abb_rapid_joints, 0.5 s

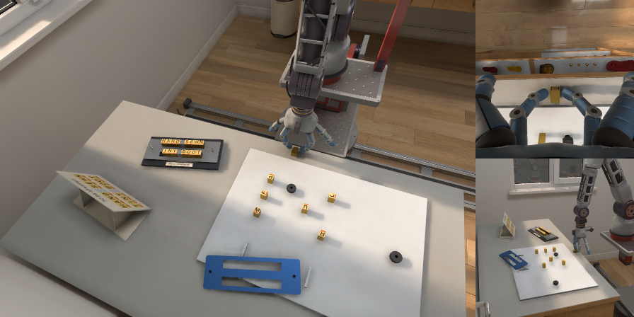R joints -1 24 145 0 11 -88, 607 8 23, -1 0 -100, 0 100 0, 126, tips 18 -94 134, 18 104 128, -18 20 146, -18 -19 147. Torso joints 386. Camera 1184 109 758, -50 -29 -82, -39 92 -8
MoveAbsJ [-1.5,24.1,145.2,-0.4,11.2,-88.2], vmax, fine, tool0;
g_MoveTo 126.1;
Set_thumb [18.4,-94.2,133.8];
Set_index [18.4,103.6,128.0];
Set_middle [-18.4,19.5,146.4];
Set_ring [-18.4,-19.1,147.0];
Set_torso [386.3];

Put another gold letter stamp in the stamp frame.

MoveAbsJ [-1.5,25.0,145.2,-0.6,10.2,-88.0], vmax, fine, tool0;
Set_thumb [18.4,-91.3,136.4];
Set_index [18.4,103.5,128.6];
Set_middle [-18.4,18.1,146.9];
Set_ring [-18.4,-17.1,147.5];
